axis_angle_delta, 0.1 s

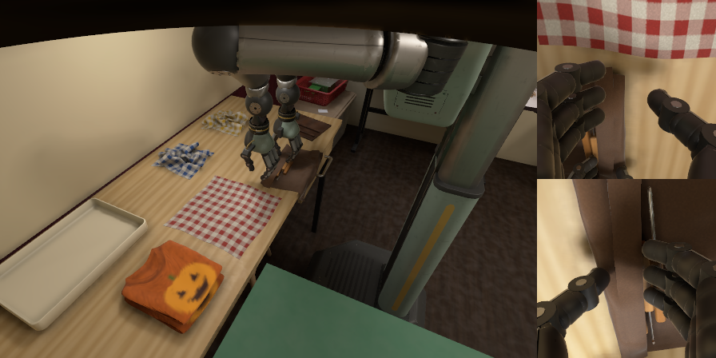R 416 -3 816, 0 -1 -100, -100 3 0, 28, tips 0 -23 145, 23 22 147, 0 22 147, -23 22 147. L 440 160 850, 2 0 -100, 100 -4 2, 35, tips 0 27 145, 23 -26 146, 0 -26 147, -23 -26 146. Base. Camera 92 842 1446, 32 -70 -64, -91 -42 1

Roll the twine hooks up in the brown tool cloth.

right position: 0.1 0.0 -0.3; rotation: 0.08 1.00 0.00 4.6; gripper: 3.1; thumb: 0.0 -0.1 0.0; index: 0.0 0.1 0.0; middle: 0.0 0.1 0.0; ring: 0.0 0.1 0.0
left position: 0.0 0.0 0.0; gripper: 3.5; thumb: 0.0 0.0 0.0; index: 0.0 0.0 0.0; middle: 0.0 0.0 0.0; ring: 0.0 0.0 0.0
base: 0.0 0.0 0.0
